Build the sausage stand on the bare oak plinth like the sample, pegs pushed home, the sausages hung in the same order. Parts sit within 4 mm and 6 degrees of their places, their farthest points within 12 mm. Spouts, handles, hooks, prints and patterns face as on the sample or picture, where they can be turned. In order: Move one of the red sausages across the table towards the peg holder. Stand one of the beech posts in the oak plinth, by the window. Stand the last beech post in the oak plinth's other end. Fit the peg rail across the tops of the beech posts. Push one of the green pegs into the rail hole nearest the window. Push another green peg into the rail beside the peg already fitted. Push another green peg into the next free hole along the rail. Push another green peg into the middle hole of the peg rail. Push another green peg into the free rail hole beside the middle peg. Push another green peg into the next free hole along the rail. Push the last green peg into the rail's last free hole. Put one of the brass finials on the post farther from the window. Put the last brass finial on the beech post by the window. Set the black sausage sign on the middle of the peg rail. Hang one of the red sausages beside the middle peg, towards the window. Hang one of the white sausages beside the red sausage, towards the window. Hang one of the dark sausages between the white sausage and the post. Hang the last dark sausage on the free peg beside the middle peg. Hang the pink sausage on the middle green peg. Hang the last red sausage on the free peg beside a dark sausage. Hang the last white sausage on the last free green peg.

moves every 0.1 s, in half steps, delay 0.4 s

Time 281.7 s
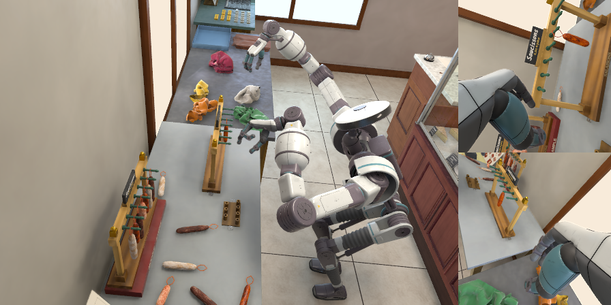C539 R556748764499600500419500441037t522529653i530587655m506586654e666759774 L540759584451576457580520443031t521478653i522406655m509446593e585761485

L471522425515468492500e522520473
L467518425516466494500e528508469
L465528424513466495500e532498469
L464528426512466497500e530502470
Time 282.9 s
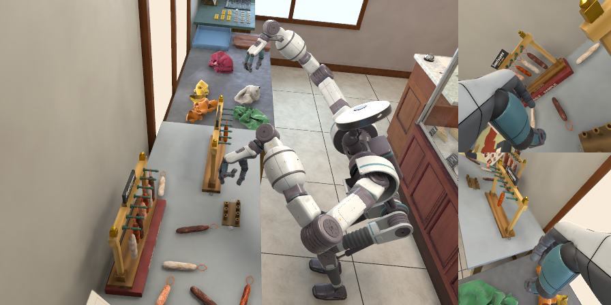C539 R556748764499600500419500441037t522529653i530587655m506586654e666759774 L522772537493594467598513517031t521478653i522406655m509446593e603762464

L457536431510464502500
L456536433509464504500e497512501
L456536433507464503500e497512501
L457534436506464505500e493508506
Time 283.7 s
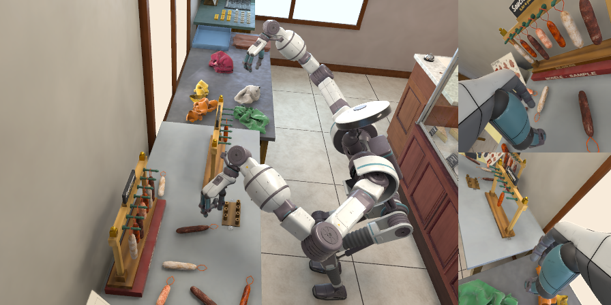C539 R556748764499600500419500441037t522529653i530587655m506586654e666759774 L505786510504598482577508563031t521478653i522406655m509446593e604769462

L452536442504462506500
L452536442504462506500e472508527
L451538444506464507500e469506529
L452536442506464507500e467508533
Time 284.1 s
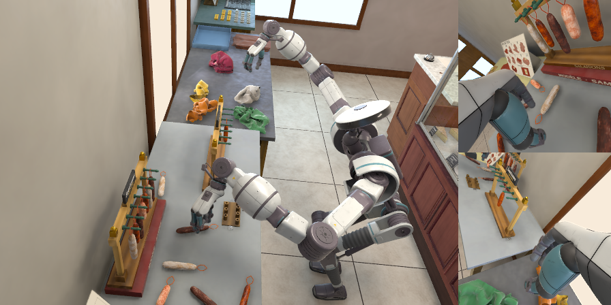C539 R556748764499600500419500441037t522529653i530587655m506586654e666759774 L496793497505599490557505582031t521478653i522406655m509446593e601772464

L455536446504466506500e465510537
L463540456504472506500e473510529
L471542469502478505500
L483536483500488504500
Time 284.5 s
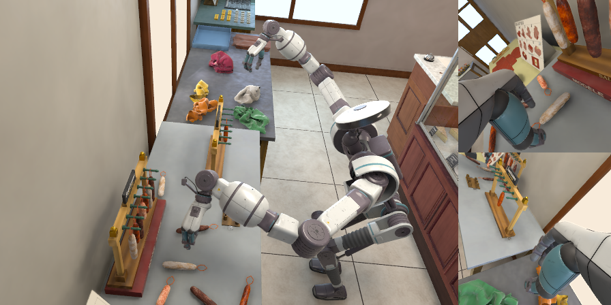C539 R556748764499600500419500441037t522529653i530587655m506586654e666759774 L486801484504600496532503595031t521478653i522406655m509446593e596775470

L494526495499496502500
L500514500
hold
hold
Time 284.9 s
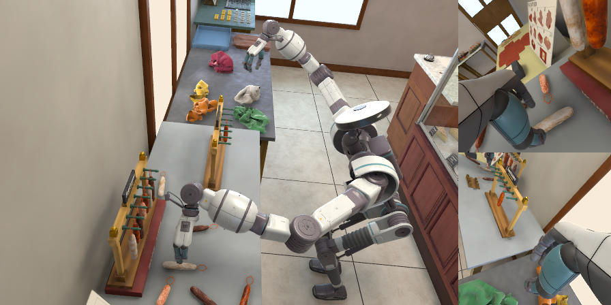C539 R556748764500600500419500441037t522529653i530587655m506586654e666759774 L477810473501600501507499600031t521478653i522406655m509446593e590777476

hold
hold
hold
L500504500
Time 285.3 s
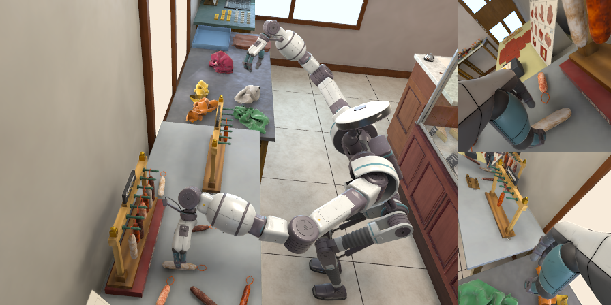C539 R556748764499600500419500441037t522529653i530587655m506586654e666759774 L476814472500600501505499600031t521478653i522406655m509446593e589779477

L500510500
L500522500
L500532500
L500538500
L500538500t500498500i500502500
L499534502t500495500i500505500
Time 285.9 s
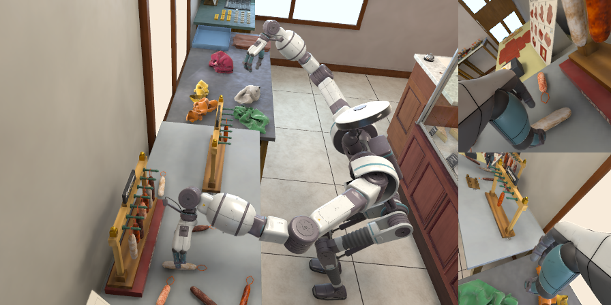C539 R556748764499600500419500441037t522529653i530587655m506586654e666759774 L476815472500600500505500600031t521478653i522406655m509446593e589779477

L500530500
L500520500t500496500i501505500
L500512500t500497500i501505500
Lt500497500i501505500
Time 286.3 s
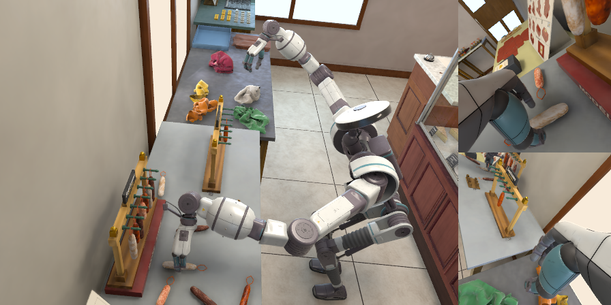C539 R556748764499600500419500441037t522529653i530587655m506586654e666759774 L476822472500600500505500600031t521478653i522406655m509446593e590783476

Lt500497500i500504500
Lt500497500i500504500
Lt500497500i500504500
Lt500497500i501504500
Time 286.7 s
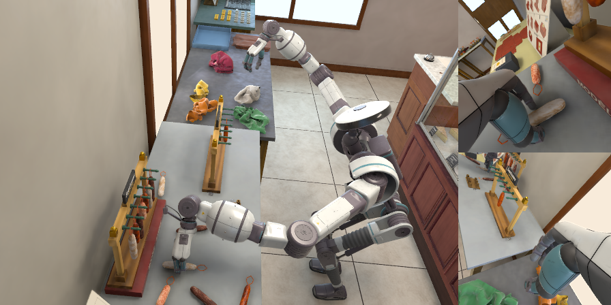C539 R556748764499600500419500441037t522529653i530587655m506586654e666759774 L476827472500600500505500600024t521473653i522412655m509446593e590785476

Lt500496500i501505500
hold
Lt499500500i499500500
Lt500497499i500503499m500500499
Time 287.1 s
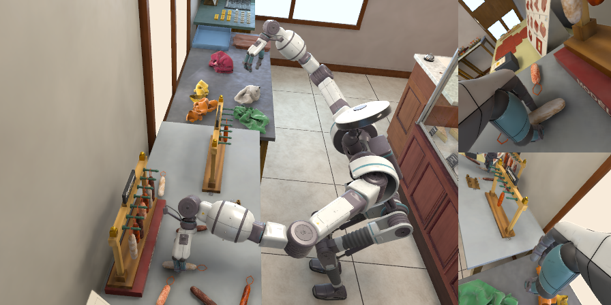C539 R556748764499600500419500441037t522529653i530587655m506586654e666759774 L476827472500600500505500600017t522469653i523417655m509446593e590785476

Lt501493498i501507498m500500496
L500498500t501490498i502510497
L500490500m500500496
L500480500i501509498m500500496
L501464503t501491498m500500496e500478500
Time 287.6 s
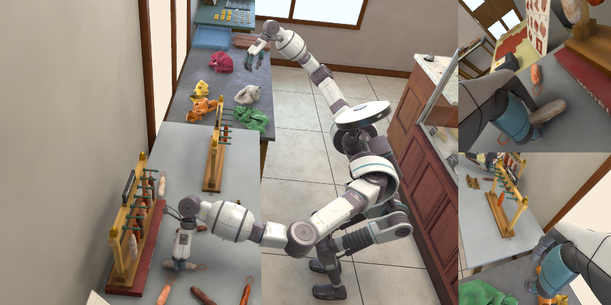C539 R556748764499600500419500441037t522529653i530587655m506586654e666759774 L476827472500600500505500600014t521467653i523420655m509446593e590785476

L502450505497502501500i501509498m500500496
L509448519496508500500t501490498m500500496
L516460536492516498500
L523472555487524499500i501509498m500500496
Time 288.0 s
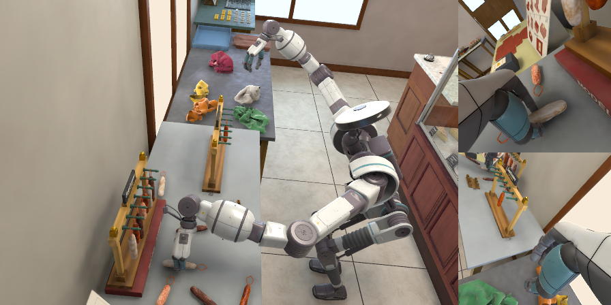C539 R556748764499600500419500441037t522529653i530587655m506586654e666759774 L476826472500600500505500600011t522465653i524422654m509446588e590784476

L529482566484530497500
L531488574482532496500e521492479
L531488576484534497500i502510497m500499498
L531488576484534497500
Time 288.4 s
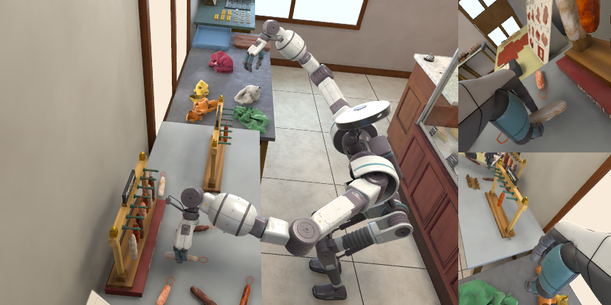C539 R556748764499600500419500441037t522529653i530587655m506586654e666759774 L477816476500600497511503599010t522465653i524422655m509446583e591780475

L532488577484534497500
L533488575484532497500e508490493
L533488575482532496500e504488495
L534488578481534498500e500488500
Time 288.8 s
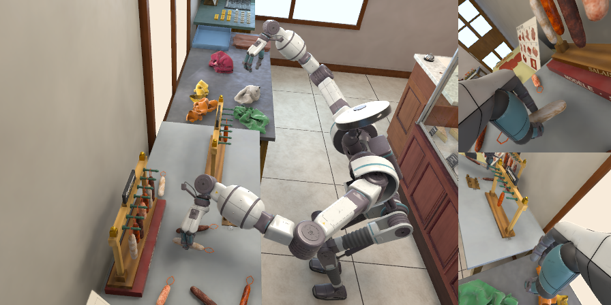C539 R556748764500600500419500441037t522529653i530587655m506586654e666759774 L484813490499599484534515593010t522465653i523422655m509445580e595779470

L536492579481534498500e500492500
L534486578483532499500e499488502
L535488580484532497500e496488505
L537488581481532498500
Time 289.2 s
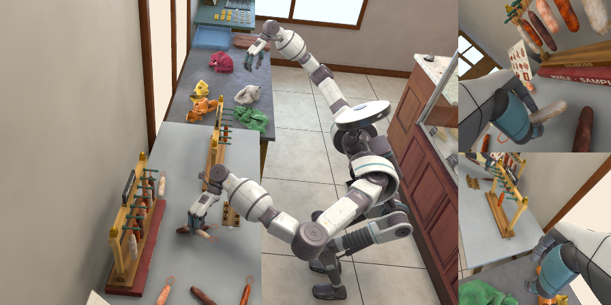C539 R556748764499600500419500441037t522529653i530587655m506586654e666759774 L491810506495596472555526579011t522465653i524423655m509445579e596777469

L537490581480532500500
L536488583480530500500e487486514
L539488582480530500500e485482517
L540488585480530500500e481484522
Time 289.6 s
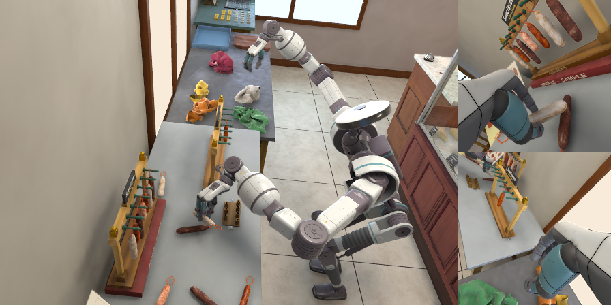C539 R556748764499600500419500441037t522529653i530587655m506586654e666759774 L498807522488591460573535559011t522465653i524423655m509445579e596775469

L540492585480530500500e480486524
L540492585478530499500e477488527
L540488585478530501500e476482528
L542492586478530501500e474482532
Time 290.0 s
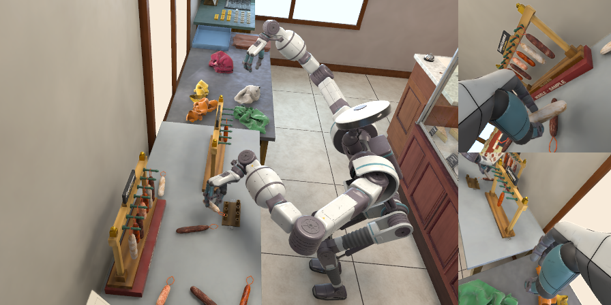C539 R556748764499600500419500441037t522529653i530587655m506586654e666759774 L505805537479585452582542538011t522465653i524423655m509445579e593773472

Re503492499 L541486588479530503500e476476537
L541488588479530503500e473476545
L539490587479530503500e473478545
L537492586479530503500e473478549
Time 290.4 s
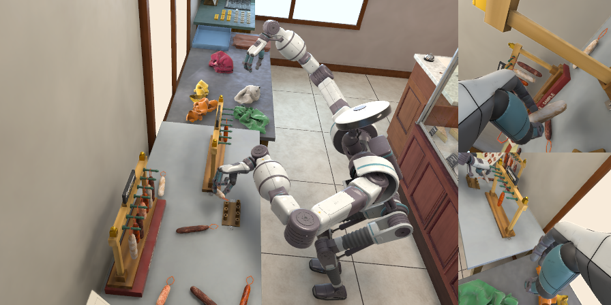C539 R556749764500600500419500441037t522529653i530587655m506586654e665760774 L514803557465575444588547508011t522465653i524423655m509445579e588770478

L535494585478530505500e473480554
L534492584477528507500e473476549
L534492584477528507500e474476552
L532490583477530507500e478474552
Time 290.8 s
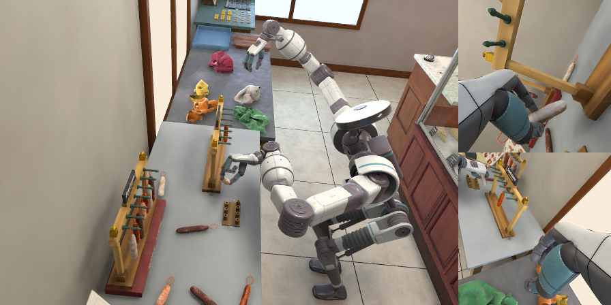C539 R556748764499600500419500441037t522529653i530587655m506586654e666758774 L522800575450565442585548480011t522465653i524423655m509445579e583765487

L530492582479530508500e481470551
L527494579479528508500e483470551
L524494577479528508500e485474550
L522494576476530509500e489472543
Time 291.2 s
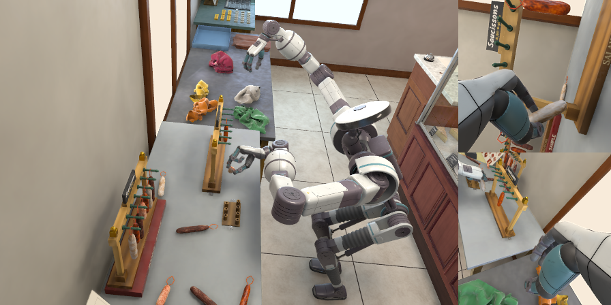C539 R556748764500600500419500441037t522529653i530587655m506586654e666759774 L528798593436552444576546455011t522465653i524423655m509445579e577760499

L522494576478530510500e490474544
L521492574478528510500e492470545
L519494573478528510500e494472541
L514494573478530510500e498468537
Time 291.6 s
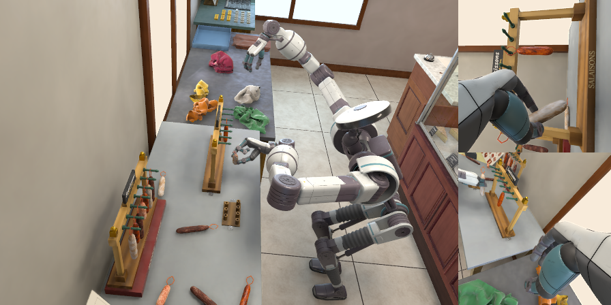C539 R556748764499600500419500441037t522529653i530587655m506586654e666759774 L533796611422539451562541433011t522465653i524423655m509445579e573754510

L513496572478530510500e499474535
L510496569479530512500e502472534
L508496568479530512500e503472528
L508494568479530512500t502490498e504472529
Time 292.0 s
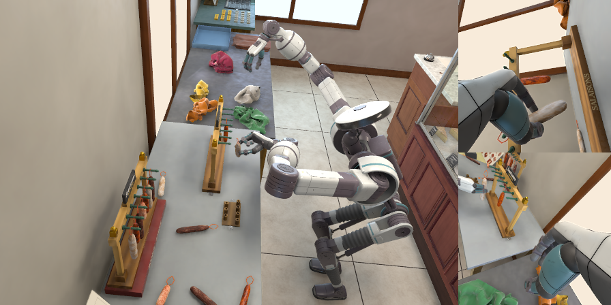C539 R556748764499600500419500441037t522529653i530587655m506586654e666758774 L537794625412527461546533417011t522465653i524423655m509445579e571748520

L506494567479528512500e504472529
L503494565479528512500e506470525
L500496562480528510500e507474519
L489496548485522508500e507476510
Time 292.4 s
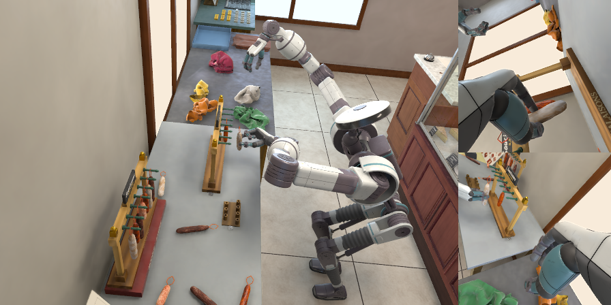C539 R556748764499600500419500441037t522529653i530587655m506586654e666759774 L539792643403512480522519404011t522465653i524423655m509445579e571742528

L474496532489514504500
L471498515495508502500
L476498504
L487500499
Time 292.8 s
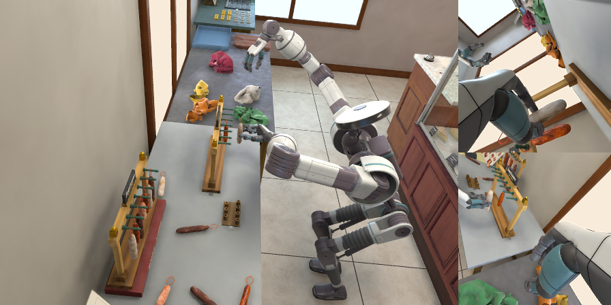C539 R556748764499600500419500441037t522529653i530587655m506586654e666759774 L540791658400501499502505400011t523465653i524423655m509445579e572736534

L496498500
hold
hold
L495500502501502498500
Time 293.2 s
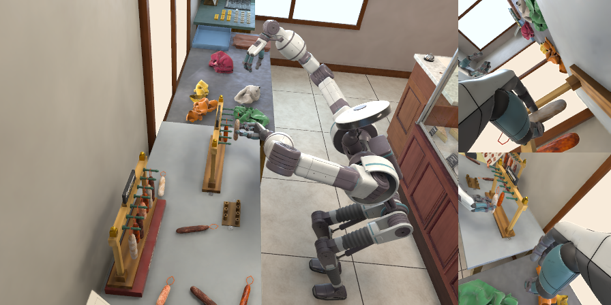C539 R556748764499600500419500441037t522529653i530587655m506586654e666759774 L535791663400499505495500400011t523465653i524423655m509445579e572735534

L488500503
L474500503502502501500e499504497
L463500505
L454502503
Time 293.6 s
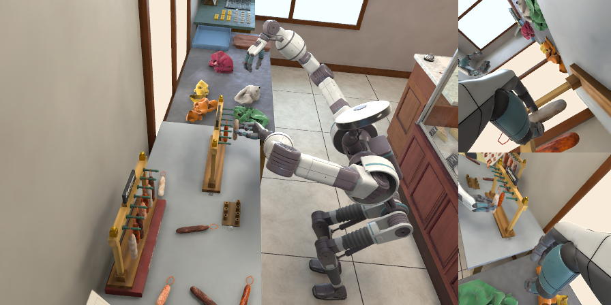C539 R556748764499600500419500441037t522529653i530587655m506586654e666759774 L535791663400499506494500400011t523465653i524423655m509445579e572735534

L454506503
L464508501e497508496
L476510500e497508501
L490512502e496508498
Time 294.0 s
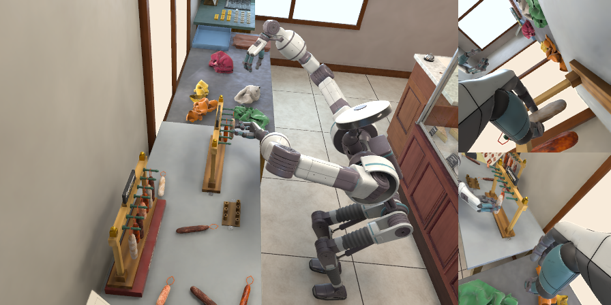C539 R556748764499600500419500441037t522529653i530587655m506586654e666758774 L528790664400499507493501400011t523465653i524423655m509445579e572736533

L497510501e497506501
L500506500
hold
hold
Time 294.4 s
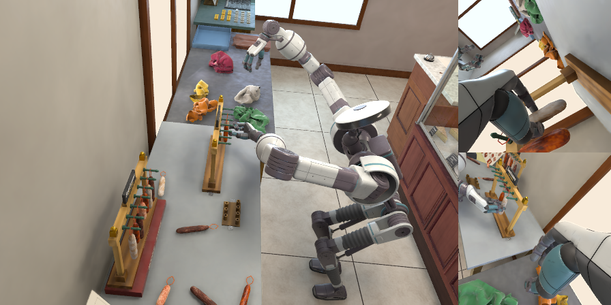C539 R556748764499600500419500441037t522529653i530587655m506586654e666758774 L522793664400499507493501400011t523465653i524423655m509445579e571738533

hold
L500502500t500495499i500504499
Lt501500500i500501500
L498502499t500501500i500499500
L498502499
Lt500501500i500499500
hold
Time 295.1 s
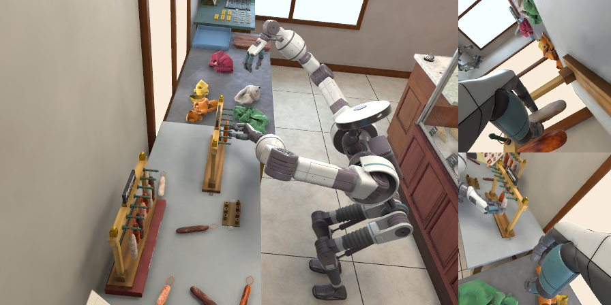C539 R556748764499600500419500441037t522529653i530587655m506586654e666759774 L521794664400499507493501400011t522465653i524422655m509445579e571739533

L509500500t501505500i500495500m500500501
L521500499t500505500i499493500m500501506
L539500496t500503500i499494500m500500507e502492501
L552500489501498498500t499499500i499498500m500500507e504490502
L548502472505492498500t499501500i499497500m499500507e502500496
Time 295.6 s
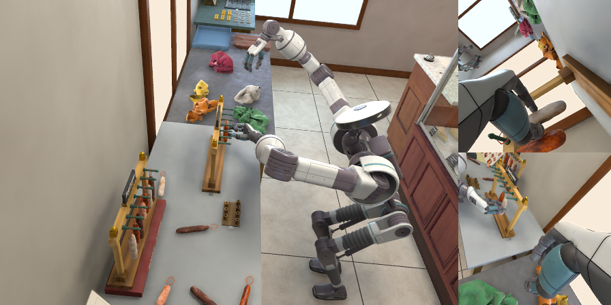C539 R556748764499600500419500441037t522529653i530587655m506586654e666759774 L521794664400499507493501400014t522467653i524421655m509445579e571740533

L532508451509484495500t500505500i499494500m499500506e499516484
L510510427514476493500t500505500m500500503e498522466
L495514407518472491500m500500502e501530454
L489514400520468490500t500501500m500500502e501534445
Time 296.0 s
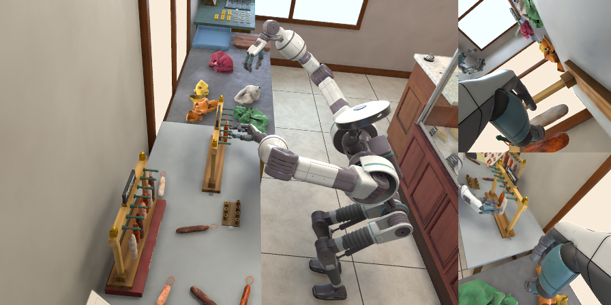C539 R556748764499600500419500441037t522529653i530587655m506586654e666758774 L527794663400499507493501400021t522472653i523414655m509445585e571739533

L486514398520466490500e503534446
L486512398519466491500e506534450
L486512398519466491500m500500501e508532444
L486512398522468490500e513532444
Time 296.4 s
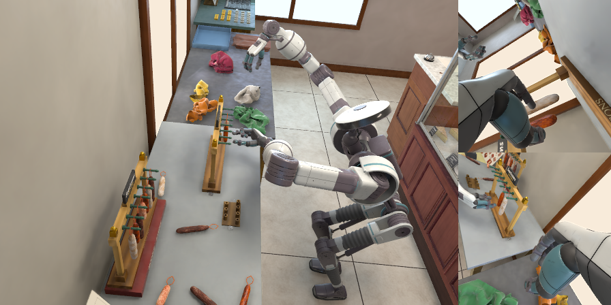C539 R556748764499600500419500441037t522529653i530587655m506586654e666759774 L532796648400505492509510401028t521475653i522408655m509445591e571743526

L486512398522468490500e515528443
L484512398521468492500e518528442
L484510398523468493500e521532441
L482510397524468491500e526532435
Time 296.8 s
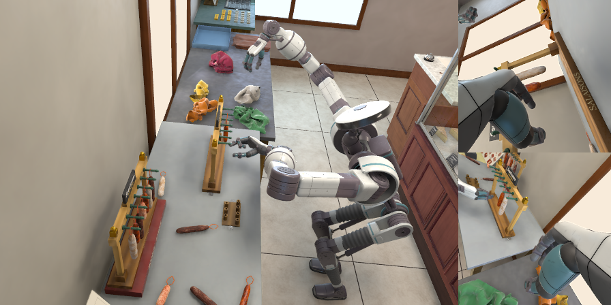C539 R556748764499600500419500441037t522529653i530587655m506586654e666759774 L530799626406515471532523408028t521476653i522408655m508445593e573750514

L482508397524470491500e532524431
L482510397524470491500e535526430
L482506397523470493500e538526434
L482508397524472491500e544524434
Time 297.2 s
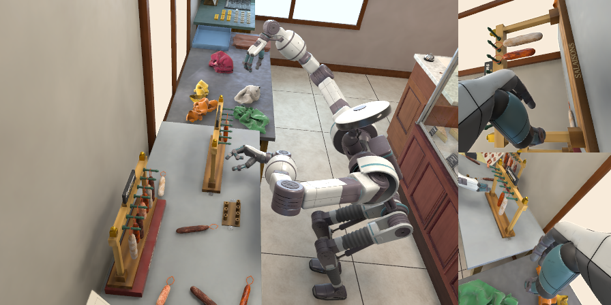C539 R556748764499600500419500441037t522529653i530587655m506586654e666759774 L527802606414525456550533420028t521476653i522408655m508445593e577756500

Re498500499 L482506397525472494500e550520431
L483506395527472495500e550518435
L481510394526472492500e554522432
L478502395528474493500e560514438
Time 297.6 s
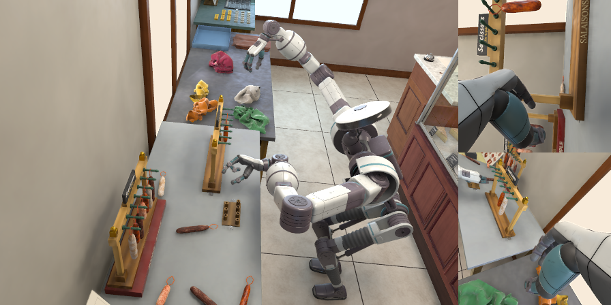C539 R556748764499600500419500441037t522529653i530587655m506586654e666759774 L524805581429542444570543443028t521476653i522408655m508445593e584762485

L481504394527474495500e559516439
R501496498500500500500e500498500 L481500394527474495500e559512444
L482508392528476493500e561520449
Re502494501 L479498393527476495500e560506451
